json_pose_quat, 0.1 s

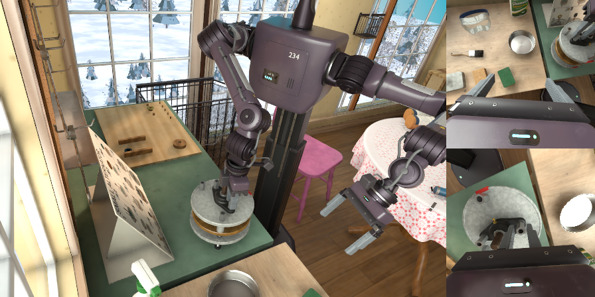R 511 96 171, 0 0 -100, 67 75 0, 26. L 492 393 259, 44 -36 -83, -64 -77 0, 110. Base. Camera 1116 415 836, -70 -43 -57, -59 80 11
{"right": {"position": [0.511, 0.096, 0.171], "rotation": [0.002, 0.357, 0.934, 0.000], "gripper": 0.026}, "left": {"position": [0.492, 0.393, 0.259], "rotation": [0.098, 0.899, -0.325, 0.278], "gripper": 0.110}, "base": [0.000, 0.000, 0.000]}

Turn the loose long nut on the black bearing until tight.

{"right": {"position": [0.510, 0.097, 0.172], "rotation": [0.001, 0.339, 0.941, 0.000], "gripper": 0.000}}
